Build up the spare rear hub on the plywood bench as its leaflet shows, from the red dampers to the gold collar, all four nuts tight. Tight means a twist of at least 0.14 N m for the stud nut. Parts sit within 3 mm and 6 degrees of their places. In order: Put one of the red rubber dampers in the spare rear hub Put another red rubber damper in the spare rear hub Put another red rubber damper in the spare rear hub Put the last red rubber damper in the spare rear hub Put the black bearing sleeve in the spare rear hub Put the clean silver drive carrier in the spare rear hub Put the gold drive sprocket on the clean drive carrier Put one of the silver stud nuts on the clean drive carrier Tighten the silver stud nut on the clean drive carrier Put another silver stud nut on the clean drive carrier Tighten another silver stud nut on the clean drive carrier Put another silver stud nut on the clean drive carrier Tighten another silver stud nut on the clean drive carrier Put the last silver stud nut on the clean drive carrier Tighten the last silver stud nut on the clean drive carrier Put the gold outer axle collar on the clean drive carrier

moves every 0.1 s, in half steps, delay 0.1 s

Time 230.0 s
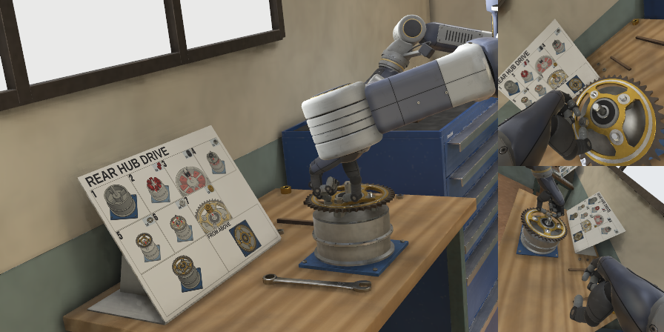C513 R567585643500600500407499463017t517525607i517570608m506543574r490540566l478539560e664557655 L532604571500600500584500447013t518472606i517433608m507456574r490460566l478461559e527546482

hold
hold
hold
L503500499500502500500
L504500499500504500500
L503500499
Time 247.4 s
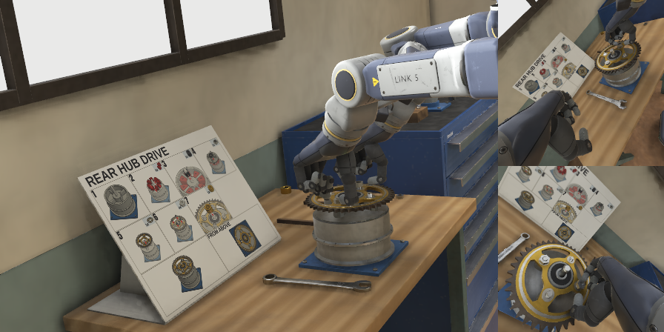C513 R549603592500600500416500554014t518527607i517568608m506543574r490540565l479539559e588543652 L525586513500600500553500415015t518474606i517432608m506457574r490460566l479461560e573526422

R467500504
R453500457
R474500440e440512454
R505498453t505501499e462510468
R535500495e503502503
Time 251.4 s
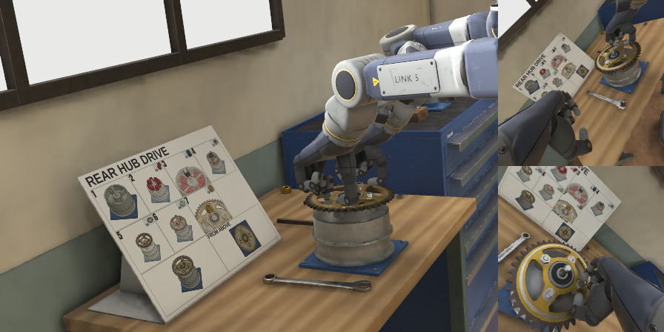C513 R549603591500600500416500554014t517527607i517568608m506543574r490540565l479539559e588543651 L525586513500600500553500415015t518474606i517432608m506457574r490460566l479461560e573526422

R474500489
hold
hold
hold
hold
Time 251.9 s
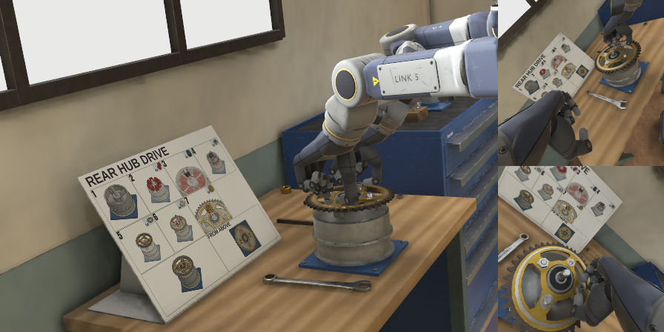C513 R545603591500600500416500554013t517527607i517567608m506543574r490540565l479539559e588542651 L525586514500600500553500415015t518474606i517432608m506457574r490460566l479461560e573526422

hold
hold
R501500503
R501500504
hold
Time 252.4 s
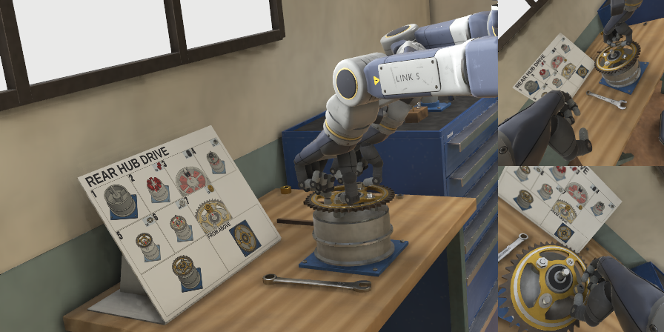C513 R545603591500600500416500554013t517527607i517567608m506543574r490540565l479539559e588542652 L525586514500600500553500415015t518474606i517432608m506457574r490460566l479461560e573526422

hold
hold
R491498482
R484498467
R498500470
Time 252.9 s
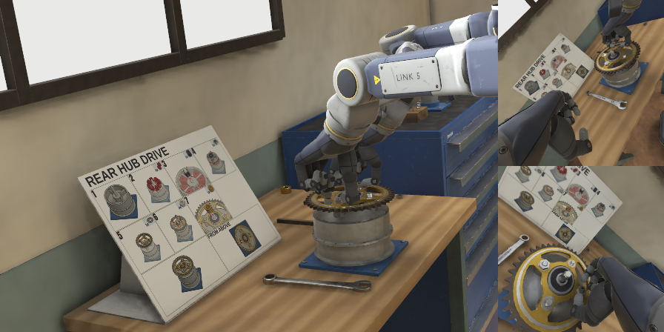C513 R544603589500600500416500554013t517527607i517567608m506543574r490540565l479539559e587543651 L525585514500600500553500415015t518474606i517432608m506457574r490460566l479461560e573526422

R517500487
R536498525e528490524
R542498557e559478550
R518502559
R483500532
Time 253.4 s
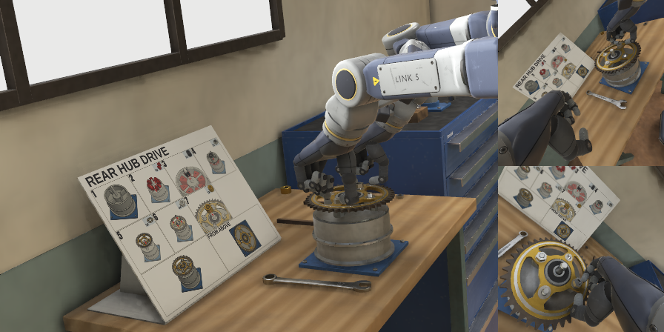C513 R549603593500600500416500554013t517527607i517567608m506543574r490540565l479539559e590542653 L525586514500600500553500415015t518474606i517432608m506457574r490460566l479461560e573526422

R459500484
R457500445e438512453
R488500443e447510457
R518498466
R544500515
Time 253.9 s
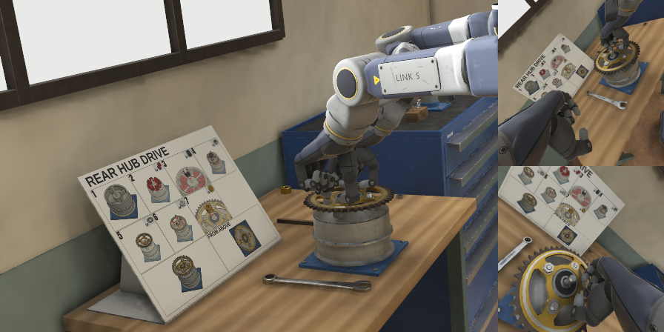C513 R543603587500600500416500554013t517527607i517567608m506543574r490540565l479539559e584543649 L525586514500600500553500415015t518474606i517432608m506457574r490460566l479461560e573526422

R546498556e560488548
R518500559e553480541
R483500532
R460500482
R458498443
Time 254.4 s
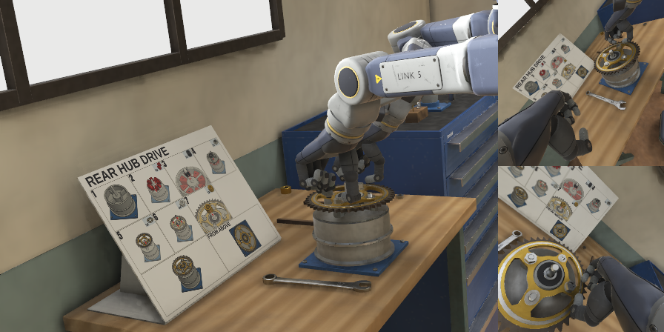C513 R546603596500600500416500554013t517527607i517567608m506543574r490540565l479539559e593541655 L525585514500600500553500415015t518474606i517432608m506457574r490460566l479461560e573526422

R488498443e448510459
R519498468e475504479
R544500515e521498518
R547500554e560490548
R518500559e555482542
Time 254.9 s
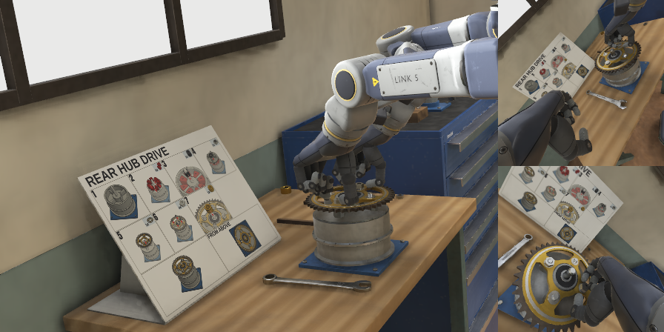C513 R547603589500600500416500554014t517527607i517569609m506543574r490540565l479539559e586543650 L524586513500600500553500415015t518474606i517432608m506457574r490460566l479461560e573526422

R483500532
R459500484
R455500445
R488498443e447510457
R518498466t505502499e474504478
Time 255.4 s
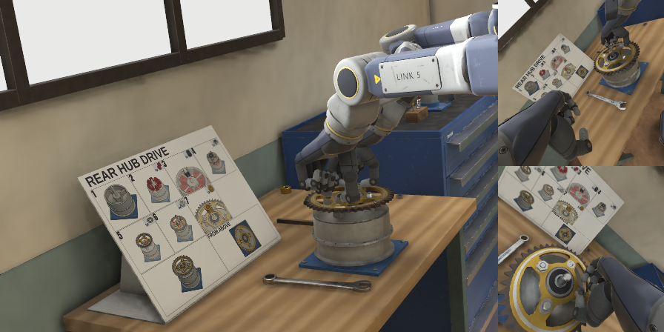C513 R542603589500600500415500553014t515526607i517567608m506543574r490540565l479539559e587542651 L525585514500600500553500415015t518474606i517432608m506457574r490460566l479461560e573526422

R544500515e521498518
R546498556t500501500e560488548
R520500560t499500500e555484542
R485500533e522486516
R459500484
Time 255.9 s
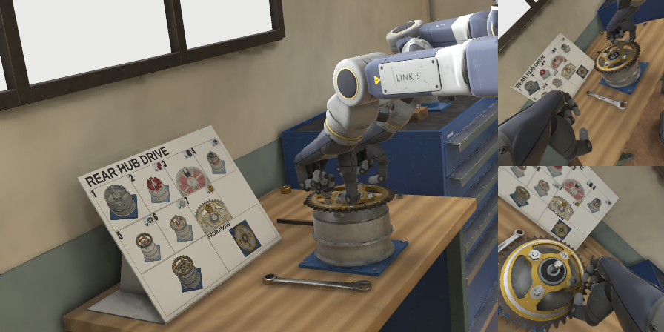C513 R548604595500600500416500554013t517528606i517567608m506543574r490540565l479539559e592541655 L525585514500600500553500415015t518474606i517432608m506457574r490460566l479461560e573526422

R456500443
R486498440
R517498468t505501499
R545500517t502501500e521492518
R548500557
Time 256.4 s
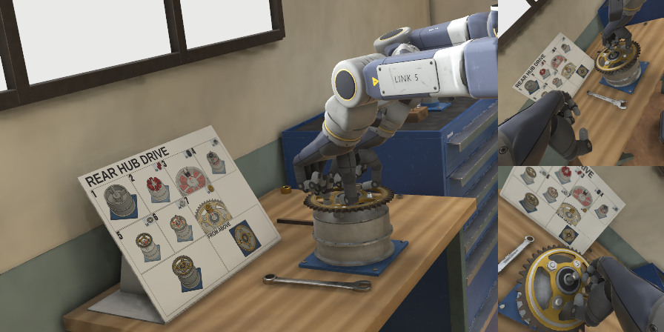C513 R545604586500600500416500554013t518527606i517567608m506543574r490540565l479539559e584543648 L524586513500600500553500415015t518474606i517432608m506457574r490460566l479461560e573526422

R518500559t499500500
R483498532t499500500
R459498484
R456500443e436510453
R488500441e445510456
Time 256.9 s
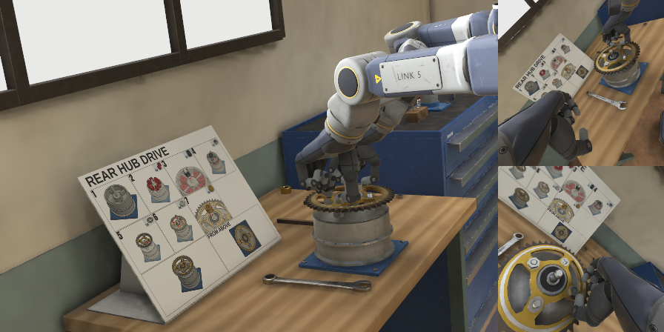C513 R544604593501600500416501554014t513527607i517567608m506543574r490540565l479539559e590541653 L525585514500600500553500415015t518474606i517432608m506457574r490460566l479461560e573526422

R518498466t506502499e475508479
R544500515e523502518
R546500556t501500500e560486548
R520500560
R483500532
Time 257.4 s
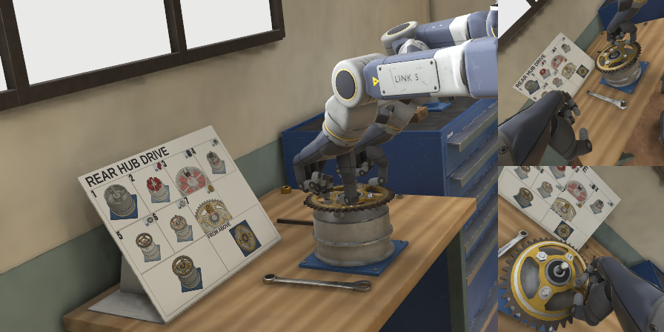C513 R549604593500600500416500554013t518527607i517567608m506543574r490540565l479539559e589541653 L525586514500600500553500415015t518474606i517432608m506457574r490460566l479461560e573526422

R457500483
R456500443e437510455
R488498441
R517498468t504502499
R544500515
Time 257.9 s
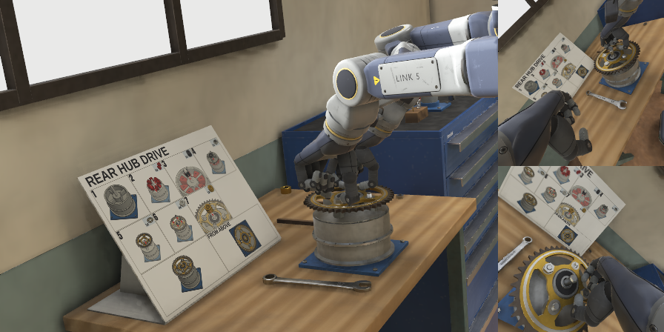C513 R543604587500600500416500554013t517527607i517567608m506543574r490540565l479539559e584542648 L525586514500600500553500415015t518474606i517432608m506457574r490460566l479461560e573526422

R547498554e558486547
R520498560e555476544
R485500533
R459500484
R457500447
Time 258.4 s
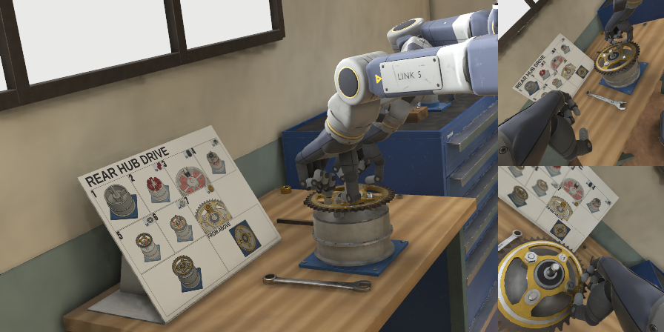C513 R546604596500600500416500554013t518528607i517567608m506543574r490540565l479539559e592540655 L525585514500600500553500415015t518474606i517432608m506457574r490460566l479461560e573526422

R487500464t501500500
R516498501t504502499e505498504
R525500515t502502499e514490513
Rt501500500e506494506
Rt499500500
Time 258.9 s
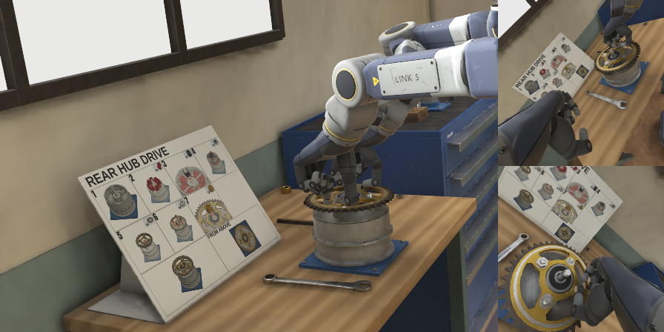C513 R545604591500600500416500554013t518528606i517567608m506543574r490540565l479539559e587541651 L525586514500600500553500415015t518474606i517432608m506457574r490460566l479461560e573526422

Rt499500500
hold
hold
hold
R503498499
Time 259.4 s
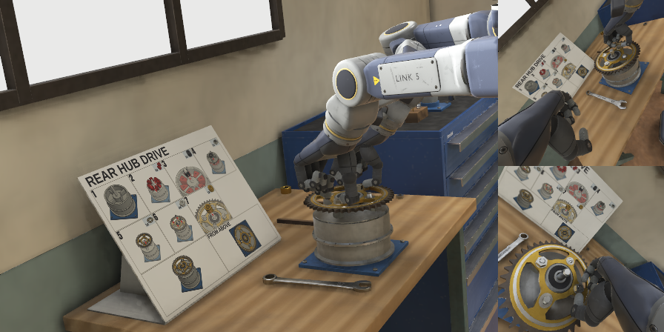C513 R545604591500600500416500554013t517528606i517567608m506543574r490540565l479539559e588541651 L525586514500600500553500415015t518474606i517432608m506457574r490460566l479461560e573526422

hold
hold
hold
R491498484
R483498469
R497498472
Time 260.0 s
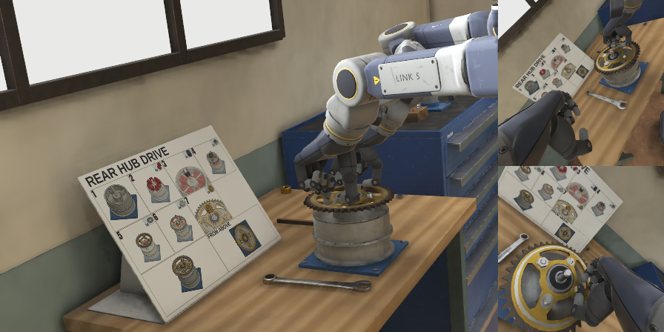C513 R544604589500600500416500554013t517528606i517567608m506543574r490540565l479539559e586541650 L525586514500600500553500415015t518474606i517432608m506457574r490460566l479461560e573526422

R517500489
R536500525
R541498558e559480550
R516500558
R483500532
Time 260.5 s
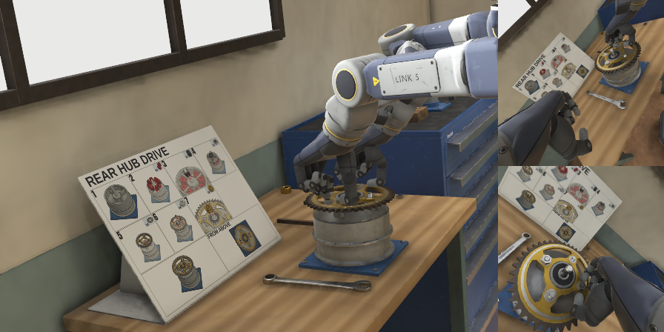C513 R548604591500600500416500554013t517528606i517568608m506543574r490540565l479539559e589541652 L525586513500600500553500415015t518474606i517432608m506457574r490460566l479461560e573526422

R459500484
R458500443e438512453
R486498440
R513498462
R542500514t503500500
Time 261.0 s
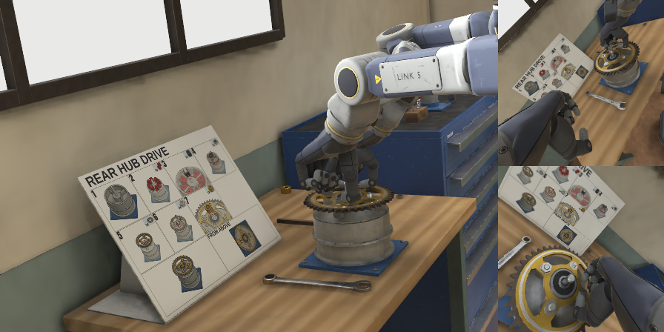C513 R543604587500600500416500554013t515527607i517567608m506543574r490540565l479539559e584541648 L525585514500600500553500415015t518474606i517432608m506457574r490460566l479461560e573526422

R547500554t501500500e557482549
R518498559e552476541
R485500533
R459500484
R456500443
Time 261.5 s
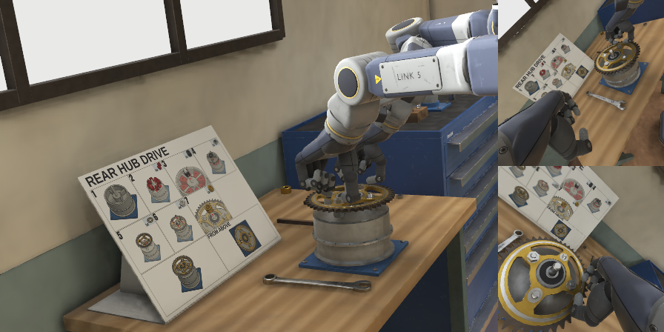C513 R547604595500600500416500554013t518527606i517567608m506543574r490540565l479539559e592539655 L525585514500600500553500415015t518474606i517432608m506457574r490460566l479461560e573526422

R486498442e447510457
R520498471
R545498517
R546500556
R520500560e553482541
